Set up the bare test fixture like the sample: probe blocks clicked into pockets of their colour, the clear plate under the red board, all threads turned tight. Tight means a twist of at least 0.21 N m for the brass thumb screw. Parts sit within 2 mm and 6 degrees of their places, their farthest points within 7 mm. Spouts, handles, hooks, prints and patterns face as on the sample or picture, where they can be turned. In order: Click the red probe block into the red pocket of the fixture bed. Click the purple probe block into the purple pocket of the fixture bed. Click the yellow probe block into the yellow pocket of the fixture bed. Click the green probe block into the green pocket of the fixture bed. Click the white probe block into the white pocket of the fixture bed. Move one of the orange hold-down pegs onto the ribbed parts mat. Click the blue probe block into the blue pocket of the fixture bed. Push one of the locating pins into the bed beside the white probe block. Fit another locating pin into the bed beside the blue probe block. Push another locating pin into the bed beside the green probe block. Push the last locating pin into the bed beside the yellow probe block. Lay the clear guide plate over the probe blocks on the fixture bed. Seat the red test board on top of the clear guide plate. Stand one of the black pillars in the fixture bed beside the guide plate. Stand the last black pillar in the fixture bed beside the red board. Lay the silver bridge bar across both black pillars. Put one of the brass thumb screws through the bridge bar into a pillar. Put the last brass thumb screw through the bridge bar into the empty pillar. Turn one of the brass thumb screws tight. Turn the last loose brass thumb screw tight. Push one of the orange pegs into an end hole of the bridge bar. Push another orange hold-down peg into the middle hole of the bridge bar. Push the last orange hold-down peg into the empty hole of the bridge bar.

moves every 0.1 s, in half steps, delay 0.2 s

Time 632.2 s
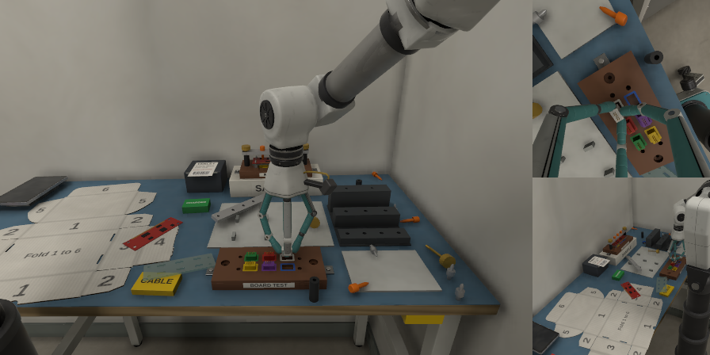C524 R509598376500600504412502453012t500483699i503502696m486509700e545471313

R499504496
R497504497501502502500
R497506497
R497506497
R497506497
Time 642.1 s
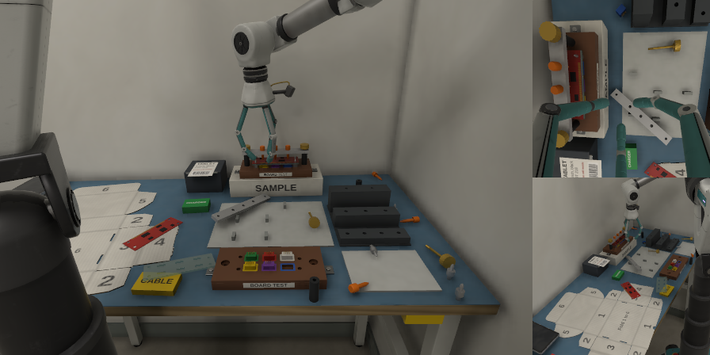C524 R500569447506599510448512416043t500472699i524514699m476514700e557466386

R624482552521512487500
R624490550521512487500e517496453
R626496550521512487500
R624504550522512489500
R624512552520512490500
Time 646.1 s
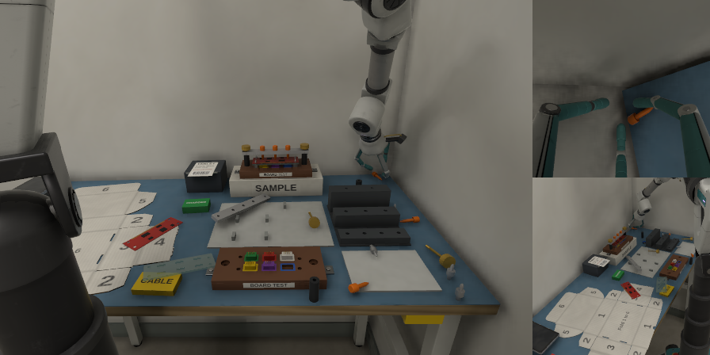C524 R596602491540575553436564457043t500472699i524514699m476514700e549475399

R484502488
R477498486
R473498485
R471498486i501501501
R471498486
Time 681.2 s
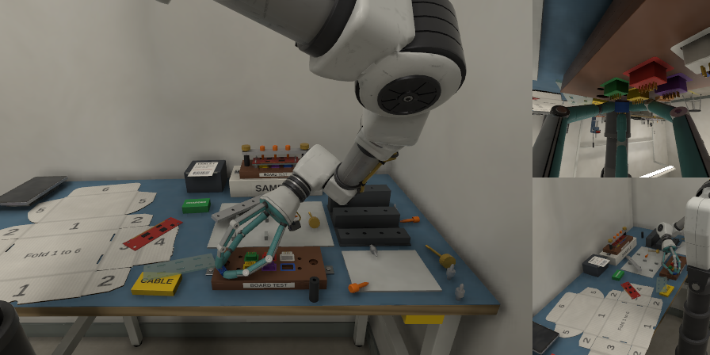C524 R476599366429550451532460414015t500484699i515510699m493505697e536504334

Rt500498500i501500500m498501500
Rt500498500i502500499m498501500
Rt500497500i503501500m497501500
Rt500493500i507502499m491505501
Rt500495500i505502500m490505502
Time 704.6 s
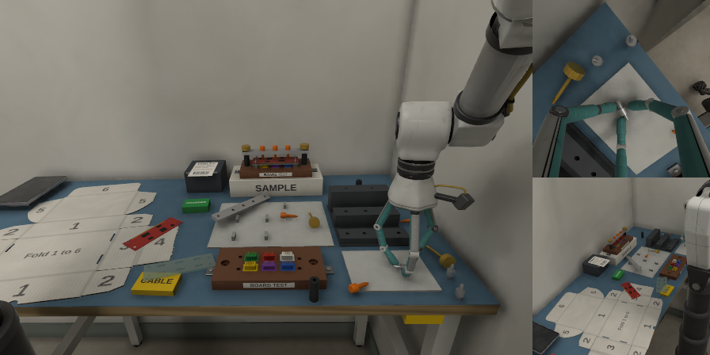C524 R568606372505600499405504470020t500485698i516510699m486508699e545471310

R491476498498508486500
R489472499496512478500t500498501i499500500m499501500
R484474501495516468500t500498501m498501500
R482480501493520462500t500498501
R482484503496522457500
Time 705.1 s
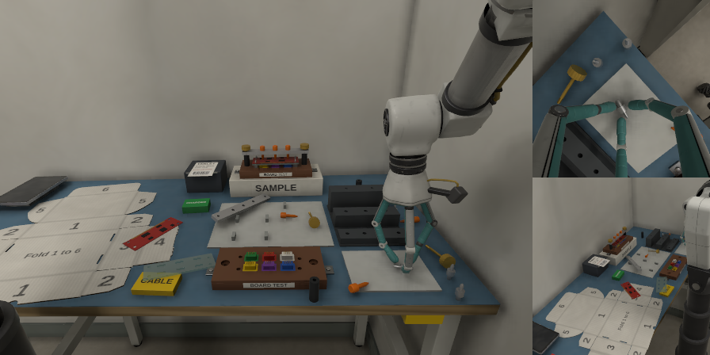C524 R568603372513599497404512474023t500483699i517510700m485509699e545469309

R482486503497524455500t500499500
R484490503498524452500
R482492503498522452500
R482494503500522452500
R482496503500520452500
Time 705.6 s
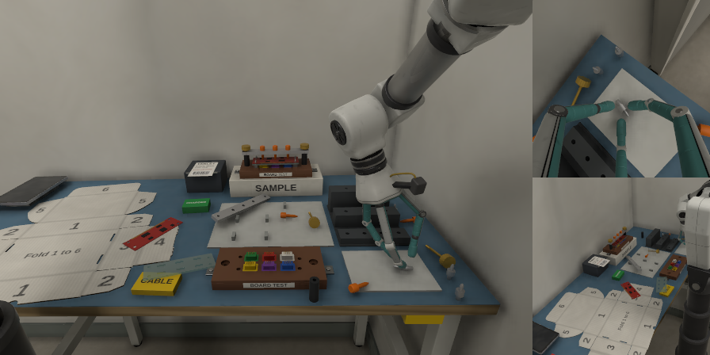C524 R566600372540591490409539488024t500481699i516510700m484510699e545472312

R482498503502520451500
R484500503504520451500
R482502503506518452500
R484504501506516452500
R485504500507514454500
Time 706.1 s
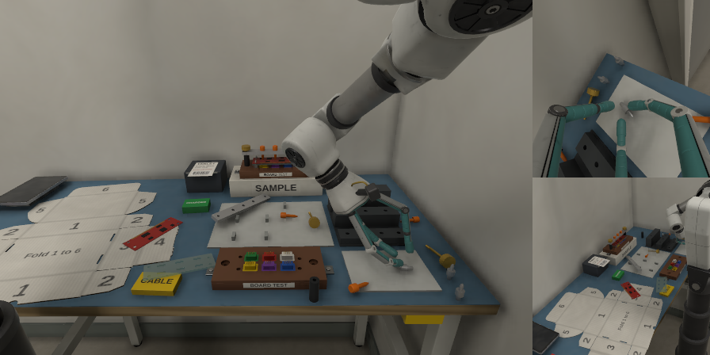C524 R565599372566573483426567501025t500481699i516510700m484510699e543484321

R487506500508514456500
R490504501506510463500
R491504498504508472500
hold
hold
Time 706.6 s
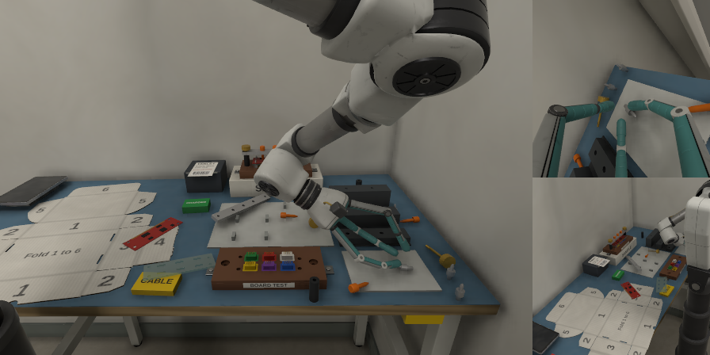C524 R564599372583552478449586511025t500481699i516510700m484510699e538499331

hold
hold
R501504498500498500500
R506512498
R513520496500496500500
R517524495
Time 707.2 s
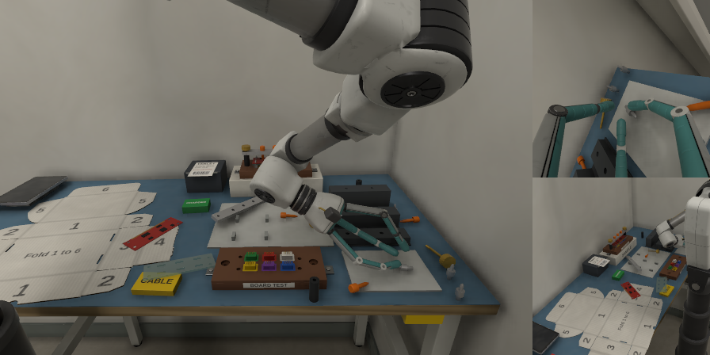C524 R564599372585548478454588512025t500481699i516510700m484510699e537502333

R515524493
R511520495
R505514496
R503506497
Ri501501500m500501501
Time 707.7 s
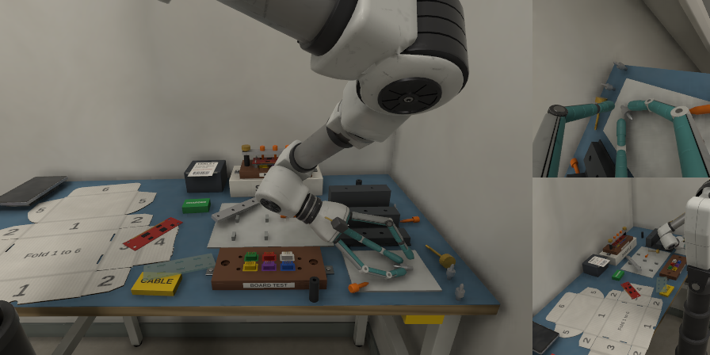C524 R567604372585548479454588511025t500481699i516510700m484510699e536504333

hold
Ri501503500m499503501
Rm499504501
Ri501504501
Rm498505501
Ri501505501
R501502496m498506501
hold
Ri501505502m498506502
Ri501506502m498507502
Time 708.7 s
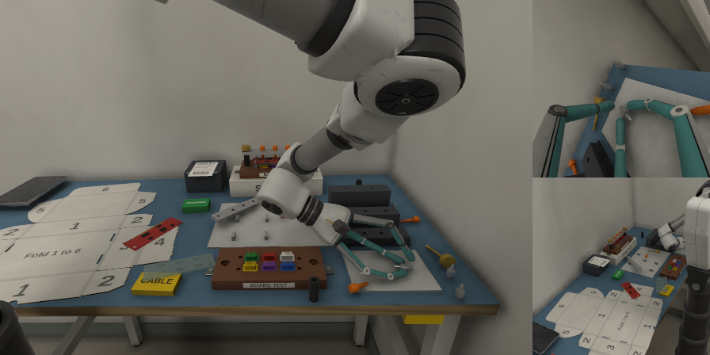C524 R568604372585548479454588511023t500481699i516508699m484507699e536504333

hold
Ri502507501
Rm498508501
hold
Ri502507502m498508502
R499502496
Ri503508502m497509502
R499502498
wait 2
Rt500504500i496499500m504500500
Ri496498500m505498500
R499502496t500504500i495498500m505498500
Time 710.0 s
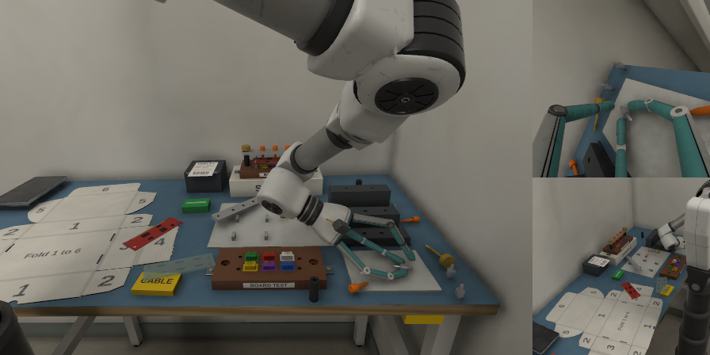C524 R568604372585548479454588511024t500481699i516509700m484509700e536504333

Rt500504500i495498500m505498500
Rt500504500i499501500m501501500
Rt500501500i496499499m504499499
Rt500504498i491496496m509496496
Rt500505498i489495496m512495496
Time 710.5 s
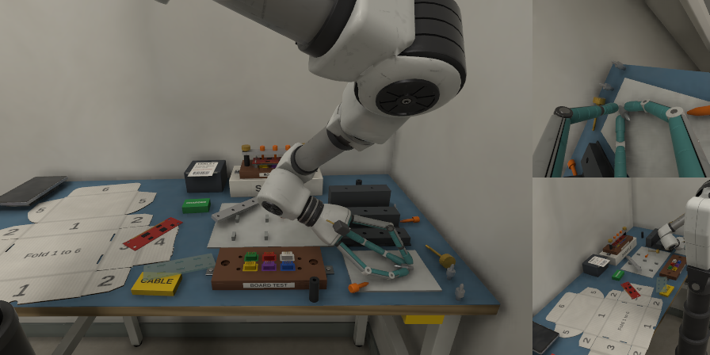C524 R568605371585548479454588511012t500489699i512506700m488505700e536504333

Rt500505498
hold
R496492499i489497496
R494484500501500504500
R489472499503500510500t500501499
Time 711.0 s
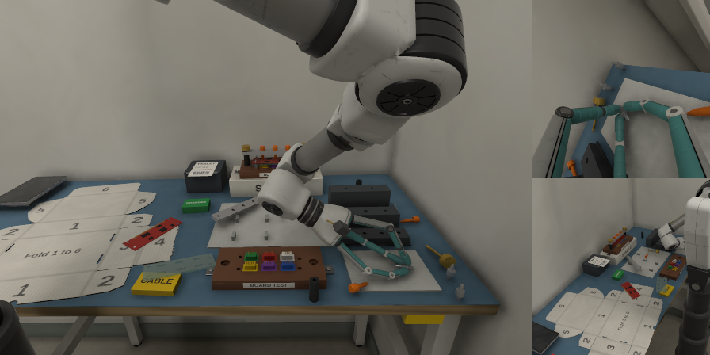C524 R568605371585548479454588511008t500492697i511504699m489503699e536504333

R483460499506500519500m511497496
R473454500509500531500
R465450500510500541500
R457454503512500547500
R451456502512500548500
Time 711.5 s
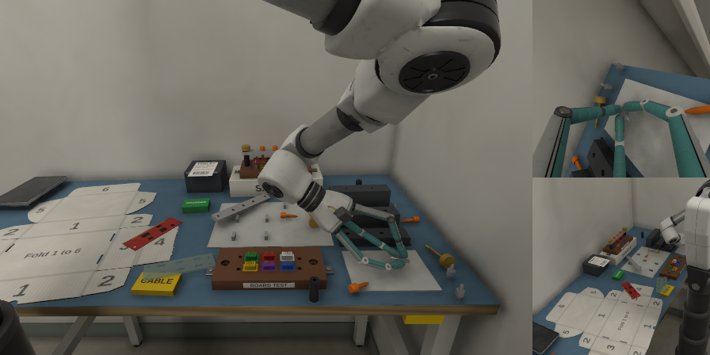C524 R564600372579558481443581514008t500492697i511504699m489503699e539498329

R449462503513502550500m511498496
R444466502513502550500
R444470502513502550500t500501500
R442474503513500550500
R442478503514500552500
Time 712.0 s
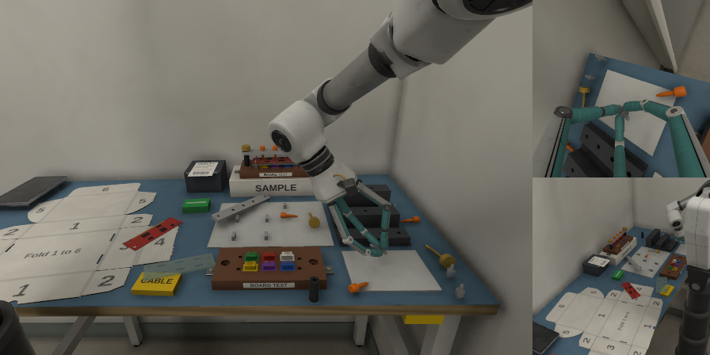C524 R553594373554583487420556520008t500492697i511504699m489503699e544481319

R440482503514500552500
R440486503514502552500
R442488503511502551500
R444492502511502551500
R444496502513500550500
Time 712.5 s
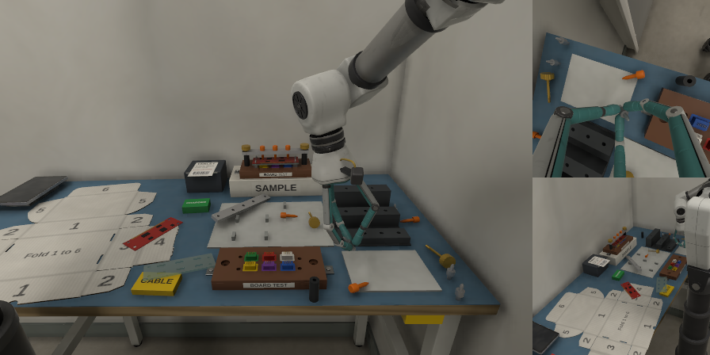C524 R539592374521598495405522524008t500492697i511504699m489503699e545468310

R446500502514500552500
R451502502514502552500
R452506502514502552500i488498496
R457508503515502550500
R461514503514502546500
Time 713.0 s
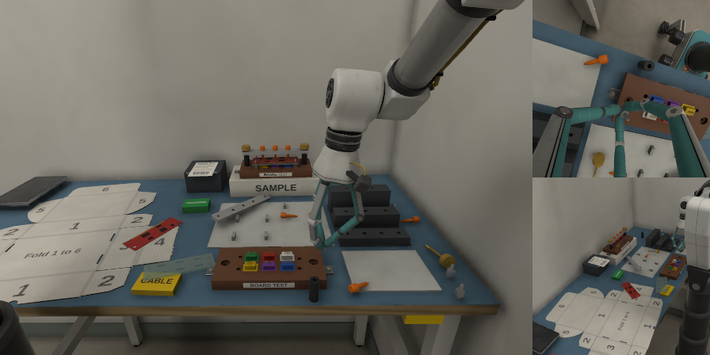C524 R526592375485599503404485524008t500492697i511504699m489503699e545462306

R467520502512502540500
R475524501509502531500
R484522501506500521500
R490518501
hold
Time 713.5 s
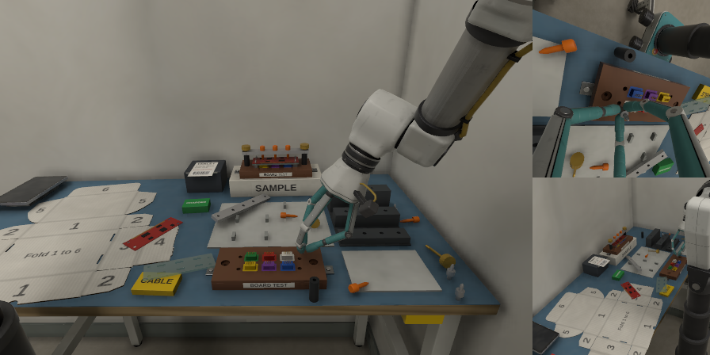C524 R517595376458590511413456523008t500492697i511504699m489503699e545464306

hold
Rm512499496
hold
hold
R496496499501500498500
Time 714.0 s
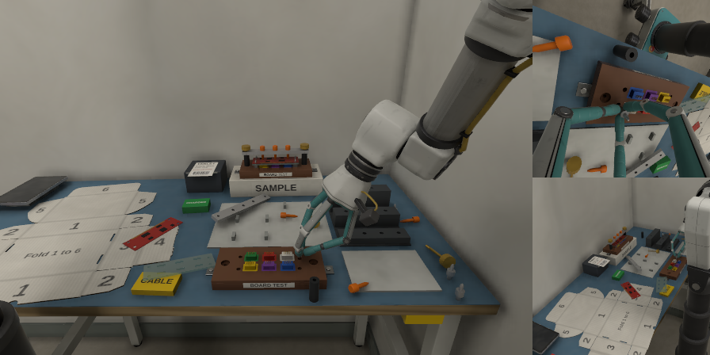C524 R517597376455588511415453522008t500492697i511504699m489503699e545467307

R496496499501500496500
R495496497502500491500
R495496497501500489500
R495498497
R496502499500500494500
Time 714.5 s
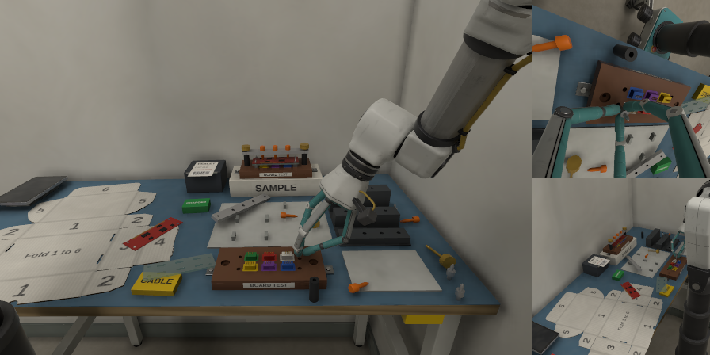C524 R516597376457590512413455522008t500492697i511504699m489503699e545466306

R495506497
R498508499
R498506499
R498504499
Rm512498496
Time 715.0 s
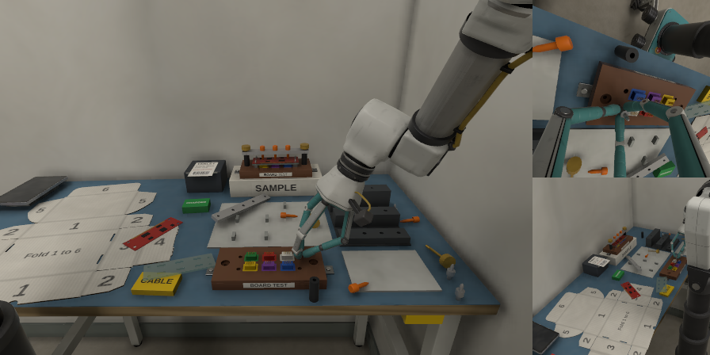C524 R516599376460591512412458522008t500492697i511504699m489503699e545466306

hold
hold
Rt500500501i494499498m506499498
R496496499t500499500i500499500m500500501
R496488499499500496500i501500500m499500500
R496478499498500494500t500500499i499500500m501500500
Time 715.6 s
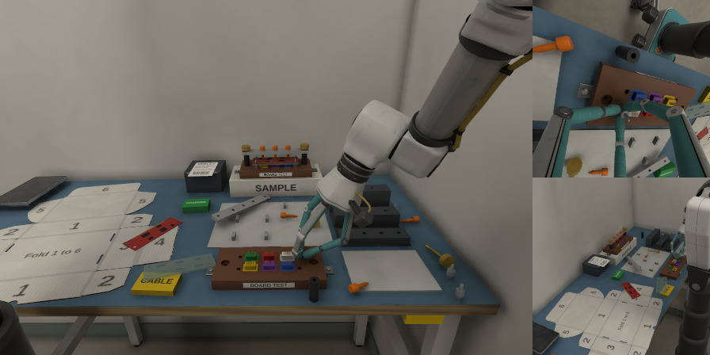C524 R516599376460591512412459522008t500492697i511504699m489504699e545466307

R494466500496500487500t500499500i500501500m501501499
R489458499493500477500i500501500m500501500
R484458501490500467500t500497501i502502500m497502500
R480464502486500460500t500496501i502502500m497503500
R481474506487500458500t500495501i502503500
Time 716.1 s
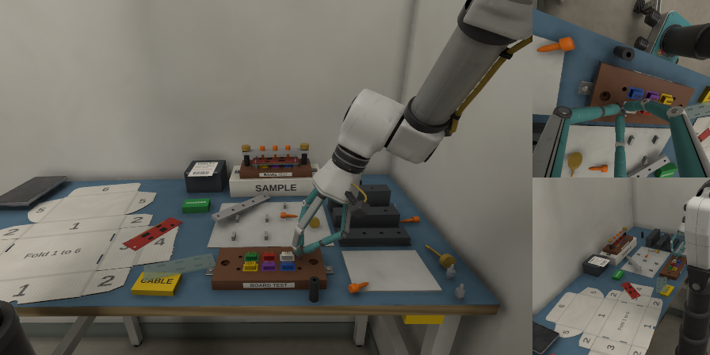C524 R516595376466594510409465523010t500490697i512505699m489504699e545463305

R483484507487500458500t500496501m499502500
R489492505491500463500t500497501
R491496505492500473500
R494498502495500483500m500501501
hold
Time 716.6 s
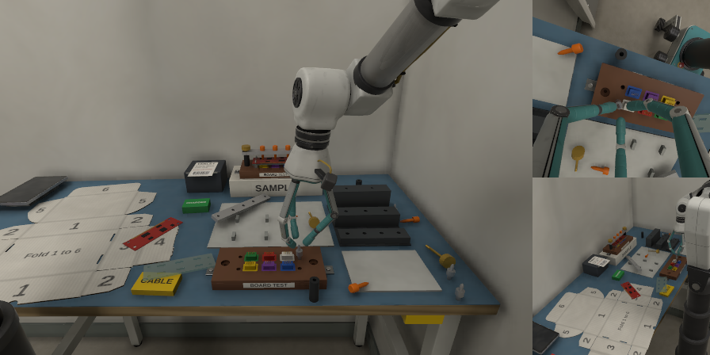C524 R514591376492600502403492524019t500484699i515508699m486507699e545465308

hold
hold
hold
R498502499
R499508498
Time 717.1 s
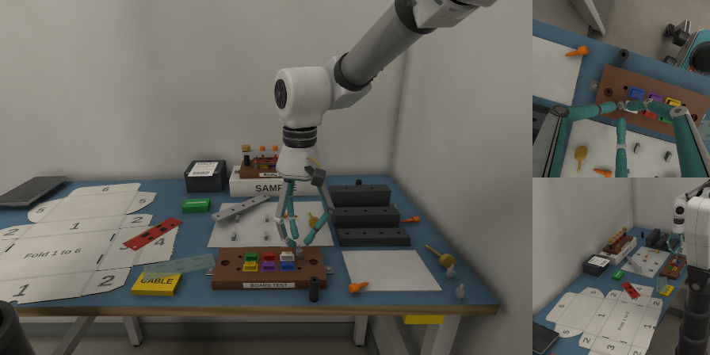C524 R515591376500600500403500525020t500484699i515508699m486508700e545468310

R499516498
R498520499
R498520499
R498516499
hold
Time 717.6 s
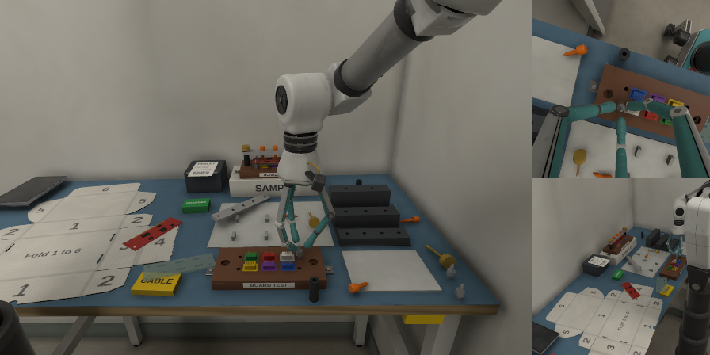C524 R515594377500600500403500525020t500484699i515508699m486508700e545469311

hold
hold
Rt500502500i498499500m503498499
Rt500504500i496498500m505497499
Rm505497500
Rt500504500i496498500m504498500
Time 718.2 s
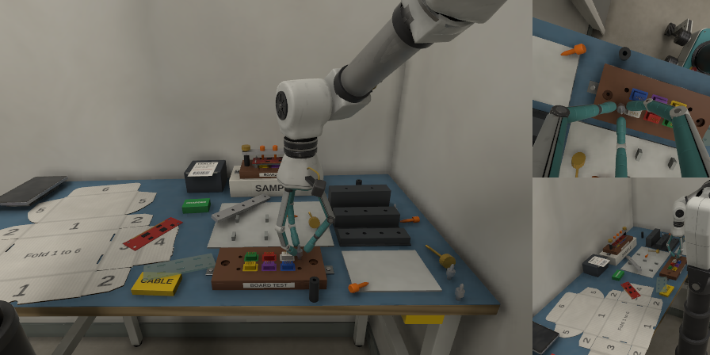C524 R515596377500600500403500525018t500485699i514508699m487507699e545471311

Rt500504500i496498500m504498500
Rt500504500i496498500m504498500
Rt500504500i496498500m504498500
Rt500504500i496498500m504498500
Rt500502500i497499499m503498499
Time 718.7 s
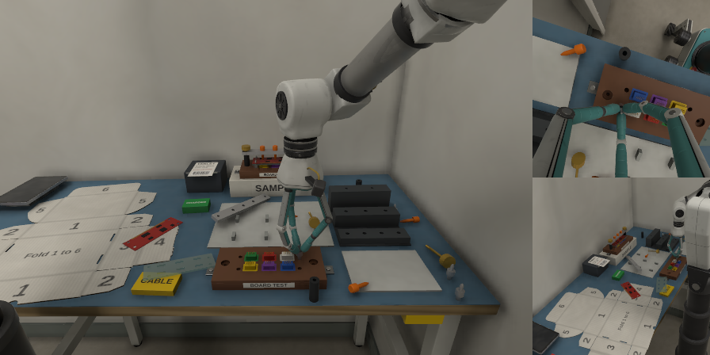C524 R515596377500600500403500525004t500491699i508504699m493504700e545471311

Rt500506497i491495495m510494495
Rt500511495i485491492m516490492
Rt500513494i483490492m517490491
R497498497t500512495i484491493m517490492
R499502496
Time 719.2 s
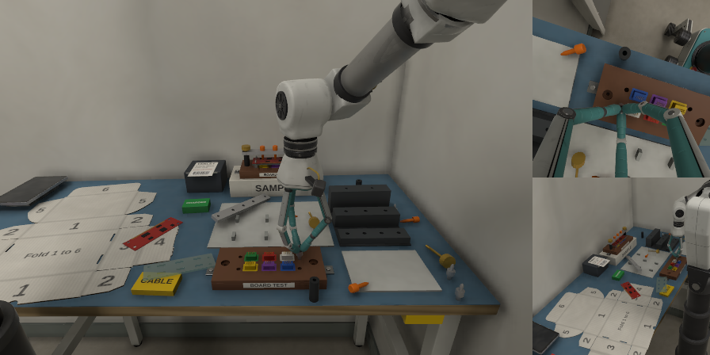C524 R515596377500600500403500525001t500493699i507504699m494503699e545471311

R499506496t500511496
R499514498
R501520498
R501528496
R501532496
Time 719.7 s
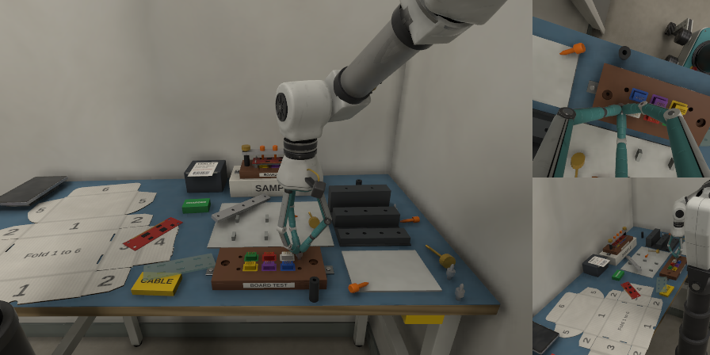C524 R515596377500600500403500525001t500494698i506504698m495504699e545471312

R498532494
R498530494
R499530496
hold
R499530496
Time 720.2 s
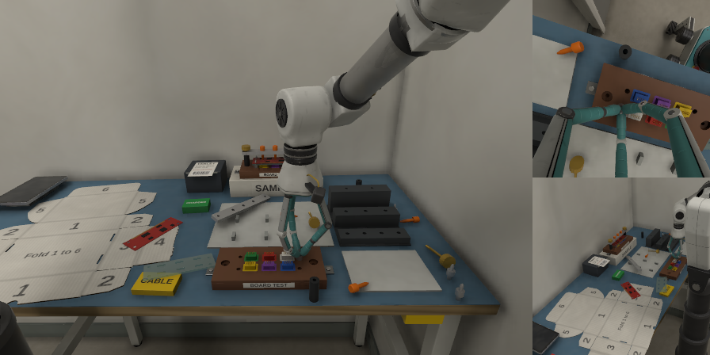C524 R515599377500600501403500525001t500493698i507503698m495503698e545472312

hold
hold
R499514496i485492494m515491494
R499500496t500508498i489494496m511493496
R499498496t500503499i496498499m504498499
R499496496t500499500i501500500m500499500
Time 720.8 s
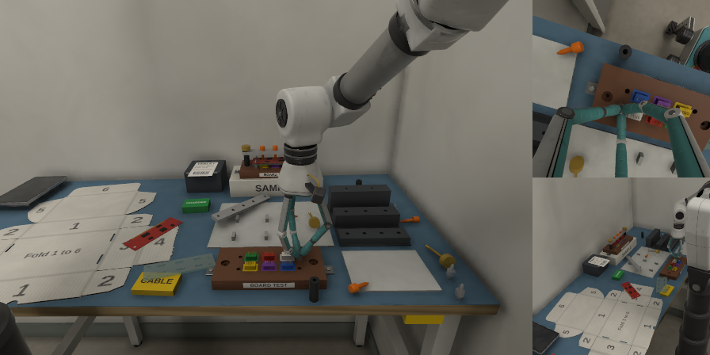C524 R515599377500600501403500525001t500493698i507503698m495503698e545473312

R499488496i501500500m499500500
R497476497t500498500i502500500m499500500
R498466499t500497500i502501500m499501500
R496464499t500497500i503502500m498501499
R495474497t500497500m496502500
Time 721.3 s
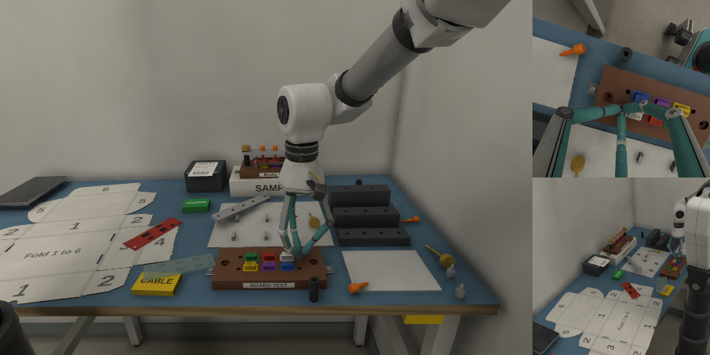C524 R515597376500600500403500525006t500491698i509504698m492505699e545471312

Rt500497501i503502501m496502501
Rt500497501m496502501
Rt500497501i502502501
hold
Ri501501500
R503496503502504499500t500502499i496498499m504498499
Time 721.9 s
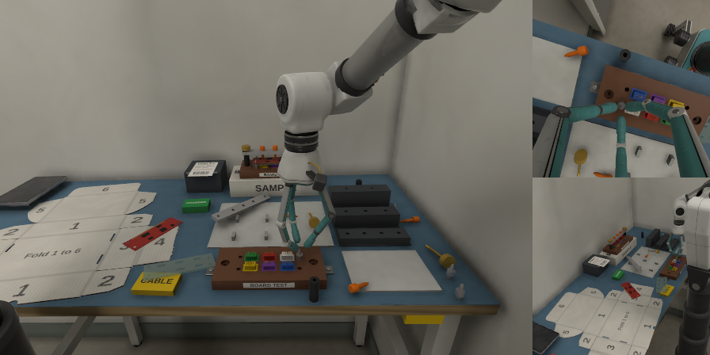C524 R515593376500600500403500525017t500485699i513507699m487508699e545469310

R516494512501508498500t500507498i491495497m509495497
R536492529501516498500t500501500i498499500m502499500
R559490545501526496500i503502501m497502501
R581488559501532496500
R596484569500536494500
R604484575500538494500
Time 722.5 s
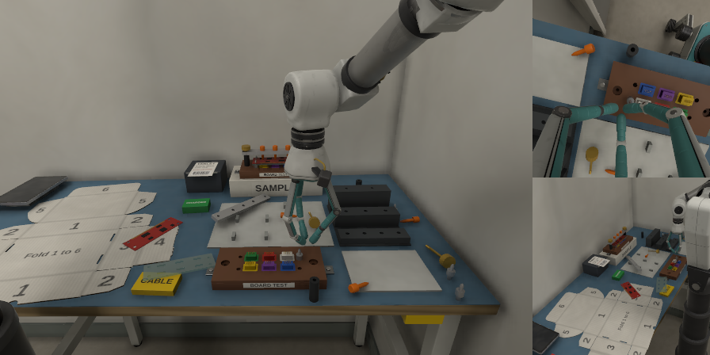C524 R520592380501600500405501532011t500487699i510506699m490506699e545469311

R607486578500536494500
R607486578502536493500e496536543
R608488580502534493500
R610488580504534493500
R609490578504534493500
